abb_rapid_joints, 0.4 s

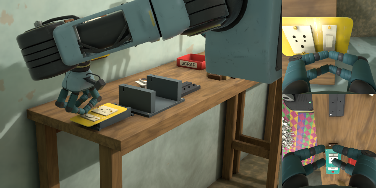R joints 104 91 -104 108 -90 89 -163, 394 -432 144, 0 0 -100, 100 0 0, 14, tips 19 -15 109, 19 15 109, -19 15 109, -19 -15 110. L joints 68 39 -82 98 -113 81 147, 490 146 26, 11 -5 -99, 5 100 -4, 0, tips 19 6 108, 19 -6 109, -19 -5 108, -19 5 108. Torso joints 673. Base. Camera -312 898 434, 59 -75 -31, -79 -62 0
T_ROB_R: MoveAbsJ [103.6,91.4,-104.4,108.1,-89.9,88.9,-163.4], vmax, fine, tool0;
T_ROB_R: g_MoveTo 13.8;
T_ROB_R: Set_thumb [18.6,-15.0,109.3];
T_ROB_R: Set_index [18.6,14.9,109.3];
T_ROB_R: Set_middle [-18.6,15.1,109.2];
T_ROB_R: Set_ring [-18.6,-15.4,109.5];
T_ROB_L: MoveAbsJ [67.5,38.6,-82.5,98.5,-113.0,81.1,147.0], vmax, fine, tool0;
T_ROB_L: g_MoveTo 0.0;
T_ROB_L: Set_thumb [18.6,5.5,108.3];
T_ROB_L: Set_index [18.6,-6.5,108.9];
T_ROB_L: Set_middle [-18.6,-4.9,108.0];
T_ROB_L: Set_ring [-18.6,4.8,108.0];
Set_torso [673.3];
Set_base [0.0,0.0,0.0];

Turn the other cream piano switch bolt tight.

T_ROB_R: MoveAbsJ [103.7,91.5,-104.3,107.9,-89.8,89.0,-163.6], vmax, fine, tool0;
T_ROB_R: g_MoveTo 13.4;
T_ROB_R: Set_thumb [18.6,-15.0,109.2];
T_ROB_R: Set_index [18.6,15.0,109.2];
T_ROB_R: Set_middle [-18.6,15.6,109.4];
T_ROB_R: Set_ring [-18.6,-15.4,109.6];
T_ROB_L: MoveAbsJ [69.2,39.0,-84.7,98.6,-110.3,77.7,128.3], vmax, fine, tool0;
T_ROB_L: Set_thumb [18.6,-5.7,98.8];
T_ROB_L: Set_index [18.6,10.3,92.9];
T_ROB_L: Set_middle [-18.6,9.6,94.6];
T_ROB_L: Set_ring [-18.6,-9.6,94.5];
Set_torso [672.2];
Set_base [-0.1,-0.1,0.0];
